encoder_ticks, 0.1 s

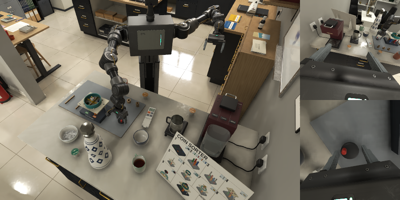R joints 93 11 -122 44 -70 24 -11, 677 -254 37, 0 0 -100, -68 -73 0, 70. L joints 80 128 -62 144 -25 16 -79, 339 432 361, 84 -41 -37, -46 -88 -8, 110. Torso joints 807. Base. Camera 1453 -108 1090, -67 5 -74, 8 100 0
3110,2175,662,2550,1255,2323,1926,70,2959,3504,1340,3686,1769,2226,1144,110,807,0,0,2048

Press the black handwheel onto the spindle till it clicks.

3103,2175,662,2548,1261,2320,1927,70,2959,3505,1340,3687,1769,2226,1144,110,807,0,0,2048
